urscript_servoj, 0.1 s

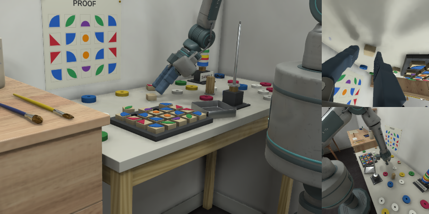R joints 17 53 108 86 35 -149, 609 -31 44, 38 48 -79, -78 62 0, 43. Torso joints 229. Base. Camera -150 1013 348, 56 -78 -28, -80 -59 4
servoj([0.2990, 0.9284, 1.8928, 1.5090, 0.6042, -2.6057])
rq_move(135)
set_torso([0.229])
set_base([0.000, 0.000, 0.0000])

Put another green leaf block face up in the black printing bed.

servoj([0.2837, 0.9582, 1.8714, 1.5387, 0.5975, -2.6219])
set_base([0.000, 0.000, -0.0001])
